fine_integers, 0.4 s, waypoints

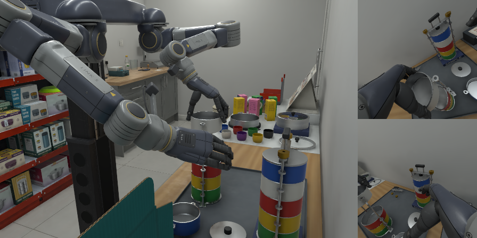R 448 -258 287, -8 71 -70, 98 20 9, 96, tips 15 -17 120, 21 112 122, 4 112 123, -12 112 118, -29 110 99. L 379 -6 302, 0 0 -100, -99 -15 -1, 96, tips 15 13 122, 21 -106 124, 4 -101 125, -13 -97 122, -28 -104 102. Base. Camera 660 -882 575, -38 88 -29, 92 39 -2
44766,-25822,28699,-15313,-19550,-7368,9600,1491,-1717,12040,2090,11156,12159,363,11191,12254,-1249,11228,11848,-2853,10955,9876,37934,-605,30162,-23817,20386,-5,9600,1532,1310,12241,2143,-10553,12429,389,-10092,12545,-1335,-9733,12221,-2799,-10412,10234,0,0,0

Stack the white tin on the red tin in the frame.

44726,-25833,28710,-15313,-19556,-7371,9600,1486,-1745,11984,2086,11152,12161,368,11119,12192,-1244,11208,11851,-2852,10964,9894,38060,-631,29337,-23829,20350,-14,8602,1527,-1797,12643,2036,-8882,12876,389,-9133,12604,-1235,-9433,12221,-2795,-10432,10259,10,-5,0
